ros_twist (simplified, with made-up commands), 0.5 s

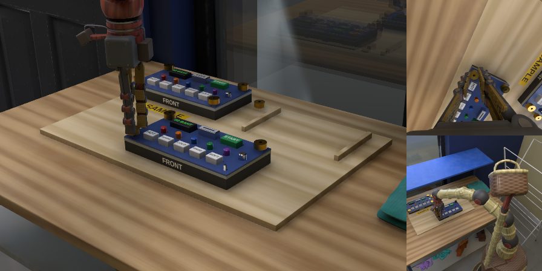R 516 464 76, 0 0 -100, 71 70 0, 22. Base. Camera -6 -603 589, 49 76 -42, 83 -55 -3

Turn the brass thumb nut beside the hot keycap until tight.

twist: {linear: {x: 0.000, y: 0.000, z: -0.001}, angular: {x: 0.01, y: 0.00, z: -2.05}}
gripper: {position: 0.032}
cmd_vel: {linear: {x: 0.000, y: 0.000}, angular: {z: 0.000}}
